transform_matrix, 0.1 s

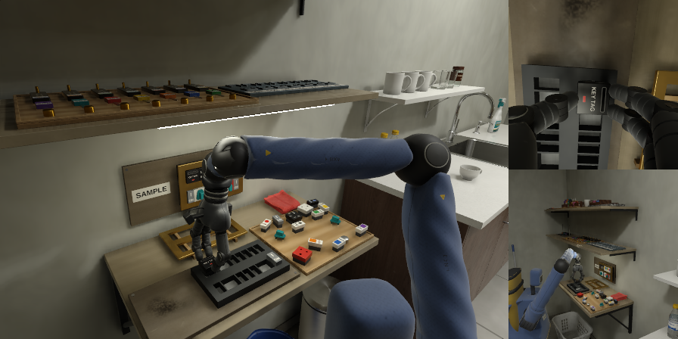R 465 224 72, -3 11 -99, 89 46 2, 39, tips 0 -31 176, 15 30 178, -15 30 178. Base. Camera -209 233 602, 91 -17 -38, -17 -98 2
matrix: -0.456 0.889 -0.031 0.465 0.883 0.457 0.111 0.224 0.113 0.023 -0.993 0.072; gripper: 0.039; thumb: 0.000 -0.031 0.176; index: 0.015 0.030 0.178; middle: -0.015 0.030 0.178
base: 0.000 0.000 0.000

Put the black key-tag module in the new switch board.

matrix: -0.456 0.890 -0.032 0.465 0.883 0.456 0.112 0.223 0.115 0.023 -0.993 0.068; gripper: 0.024; thumb: 0.000 -0.015 0.171; index: 0.015 0.017 0.175; middle: -0.015 0.017 0.174
